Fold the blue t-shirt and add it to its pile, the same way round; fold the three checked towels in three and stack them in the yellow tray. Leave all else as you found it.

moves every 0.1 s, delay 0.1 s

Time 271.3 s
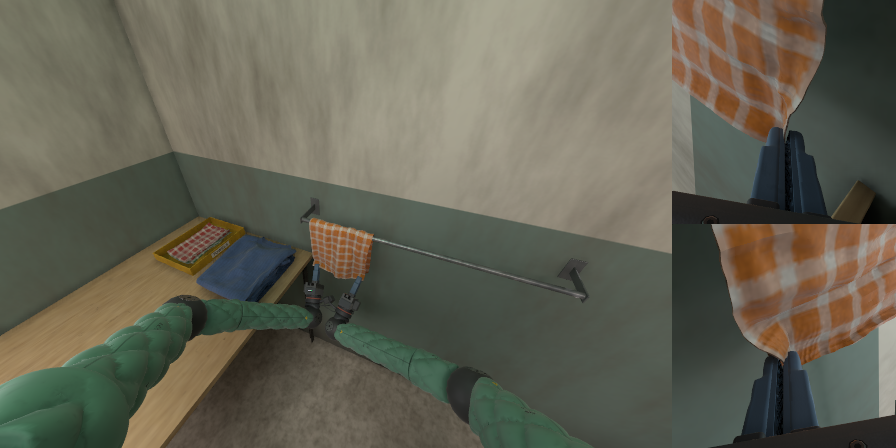C536 R524690418544440567476420445002e581664303 L478693439508441581524579556002e401640335 E508535

hold
hold
hold
hold
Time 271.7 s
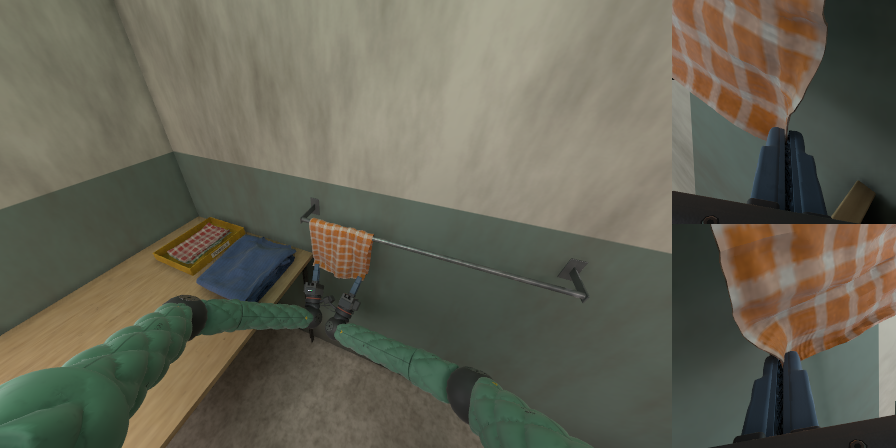C536 R524690418544440567476420445002e581664303 L478694439508441581524579556002e401640335 E508535

hold
hold
hold
hold
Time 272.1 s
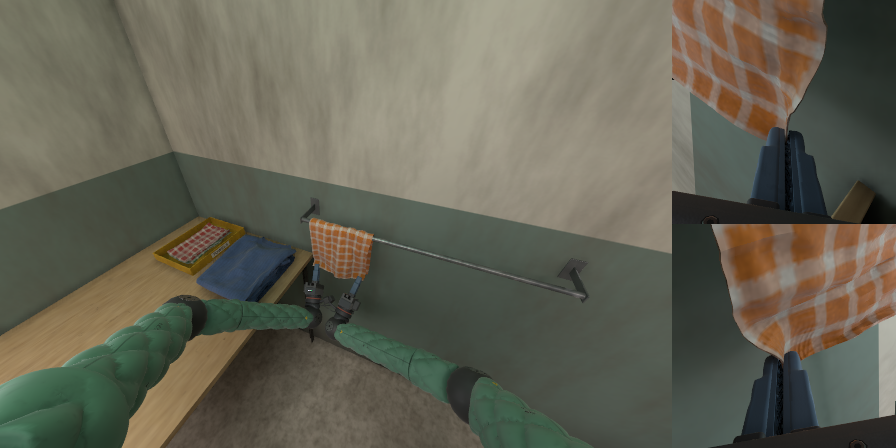C536 R524690418544440567476420445002e581664303 L478694439508441581524579556002e401640335 E508535

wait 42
L501497498
hold
hold
hold
hold
R501498498 L501498498
R499497494500500501500 L499497494499500501500
R497496488499499501500 L497496489498500501500
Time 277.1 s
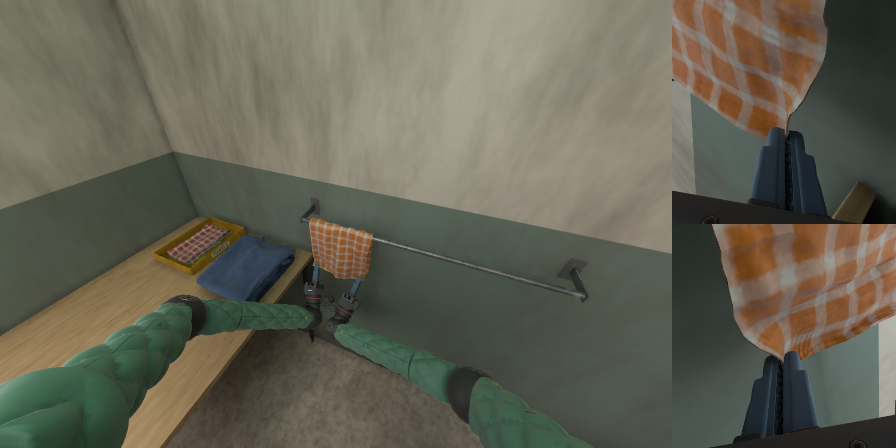C536 R524690418544440567476420445002e581664303 L478693439508441581524579556002e401640335 E508535

R495494480497498501500 L494493481498499502500
R493492473496498502500 L491490474497498502500
R491488466494498503500e519505487 L489486466495498502500e469491492
R490484461493497503500 L487483461494498503500e464487491
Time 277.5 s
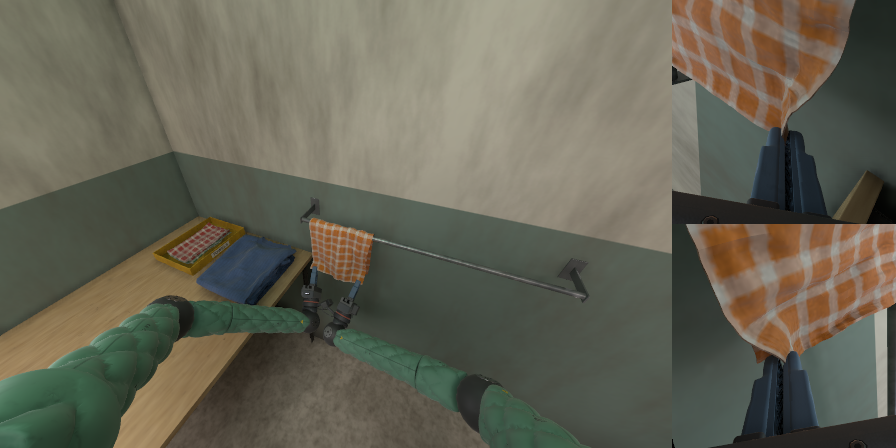C536 R522688410544444570479417448002e587666299 L476691432508445583522582553002e392638332 E508535

R491481463493497502500 L487480462494498503500e465487490
R493479466493497503500 L489478464494498503500e468487489
R495476470493496503500 L490476465494497503500e470486489
R497474473492495503500 L491475467494497503500e473486490
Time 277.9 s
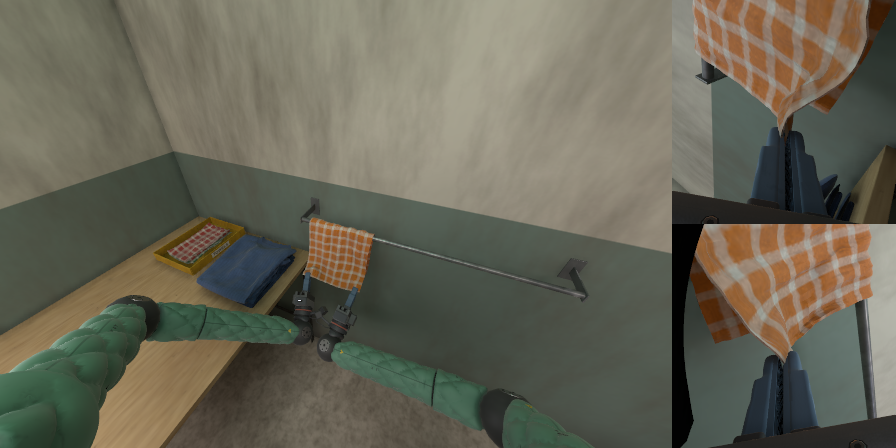C536 R518681396543455578484411457002e599668292 L471684416507454589517588544002e375632328 E508535

R499468475491495502500 L493471467493497503500e472485490
R500463476491495502500 L494469469492497503500e474484491
R501459477491494503500 L494465469491496503500e475482491
R502457480491494503500 L495462470491496503500e477481491
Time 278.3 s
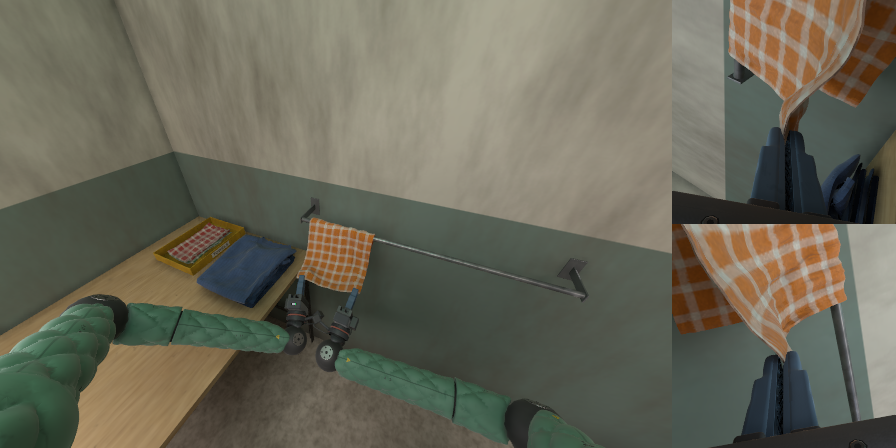C536 R517668385538467586490406469002e610667288 L467672403504465593511593535002e362624323 E508535

R504456485490494502500 L497460473491496503500e480482493
R506457490490495502500 L499459477491496503500e484483496
R507458494491495502500 L501459483491496503500e487483499
R507458497491495502500 L503458487490497503500e491482502
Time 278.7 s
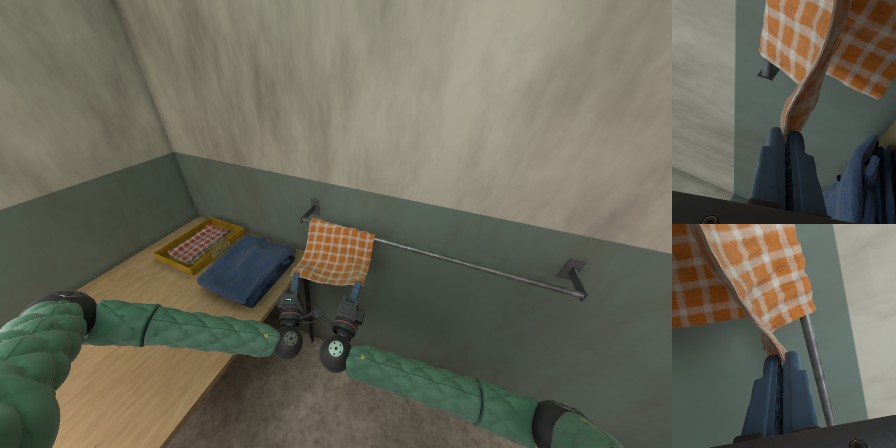C536 R518651379532483593496402483002e620663287 L465656392500478598506597522002e353617319 E508535

R508458499490496502500 L503458490490497502500e493482504
R508456499490496502500 L504456491490497502500e495482506
R508456500491496502500 L504456492490497502500e497482507
R508457500491496502500 L505455493490498502500e499480509
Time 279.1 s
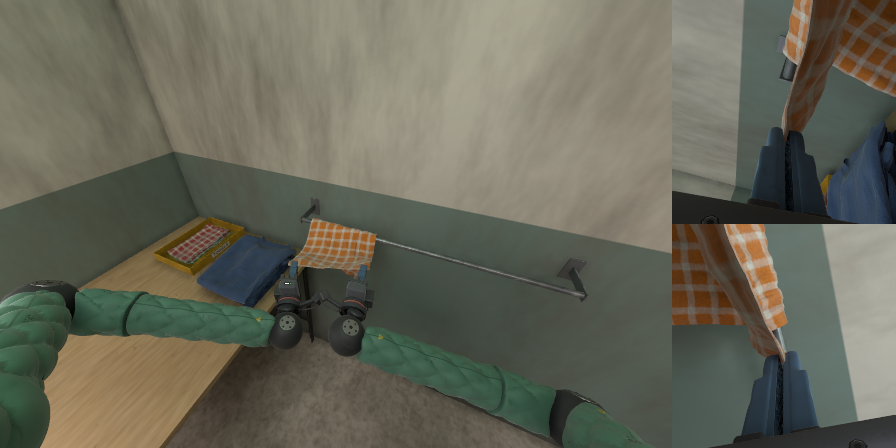C536 R521633378525498597500400498002e626657290 L466638387496494600502600506002e348608320 E508535

R507456501490496501500 L505453494490498502500e501479511
R507457502490496501500 L505454494490497501500e503480513
R507457502491496502500 L505454495490497501500e505481514
R506458503492497501500 L505455497490498501500e506480514
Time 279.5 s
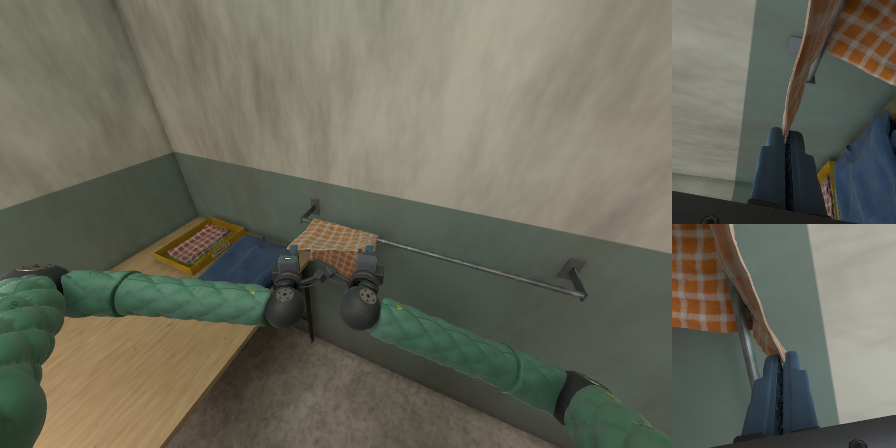C536 R524615380519513597501401513002e628649297 L468620385492509599500600491002e348600324 E508535

R507458504491498501500 L505454499491498501500e505479515
R507458505491498501500 L505455500491499501500e508478515
R507457507492498501500 L506456502491499501500e509477516
R508457508492499501500 L507455504491499500500e510478516
